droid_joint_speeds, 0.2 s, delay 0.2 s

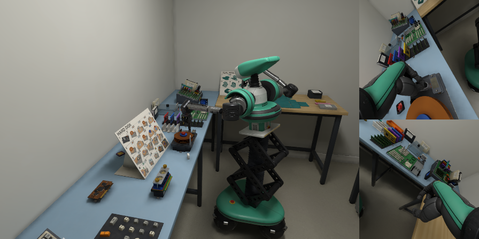R joints 127 113 -87 125 108 -85 -14, 335 -398 227, 0 0 -100, 87 50 0, 15, tips 15 26 124, 16 68 125, 6 44 75, -10 40 66, -21 39 60. L joints 80 121 -76 124 127 -59 -55, 318 407 108, 0 0 -100, -65 76 0, 0, tips 16 -41 125, 21 -51 126, 6 -44 66, -10 -42 59, -22 -40 54. Torso joints 234. Base. Camera -698 1516 762, 66 -66 -37, -71 -70 -2

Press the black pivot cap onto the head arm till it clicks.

[0.00, -0.01, 0.00, 0.00, 0.00, 0.00, 0.01, 0.85, 0.000, 0.000, 0.000, 0.000, 0.000, 0.000, 0.000, 0.000, 0.000, 0.000, 0.000, 0.000, 0.000, 0.000, 0.000, 0.00, 0.00, 0.00, 0.00, 0.00, 0.00, 0.00, 1.00, 0.000, -0.006, -0.005, -0.002, 0.011, -0.010, 0.000, 0.000, 0.000, 0.000, 0.000, 0.000, -0.001, 0.000, -0.005, 0.000, 0.000, 0.000, 0.00]
